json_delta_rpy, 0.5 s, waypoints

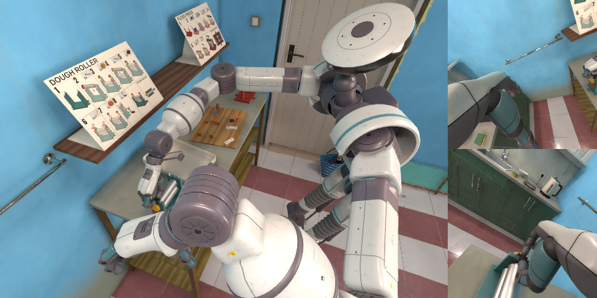R 804 171 954, 0 0 -100, 42 91 0, 6, tips 24 38 133, 27 73 136, 8 55 79. L 656 565 1294, 0 0 -100, -100 0 0, 119, tips 21 14 152, 30 -130 154, 6 -130 154. Base. Camera 516 785 1796, 1 -75 -67, -100 -1 0

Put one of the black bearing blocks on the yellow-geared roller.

{"right": {"position": {"x": -0.1, "y": 0.0, "z": -3.5}, "rotation": {"roll": 0.5, "pitch": 0.2, "yaw": -0.5}, "grip": 0.00, "thumb": {"thumb_x": 1.0, "thumb_y": 5.9, "thumb_z": -2.1}, "index": {"index_x": 1.0, "index_y": -5.5, "index_z": -2.6}, "middle": {"middle_x": 0.0, "middle_y": -0.8, "middle_z": 0.3}}, "left": {"position": {"x": 0.3, "y": -0.5, "z": 0.1}, "rotation": {"roll": 0.0, "pitch": 0.0, "yaw": -0.1}}, "base": {"forward": 0.0, "left": -0.2, "turn_left": 0.0}}
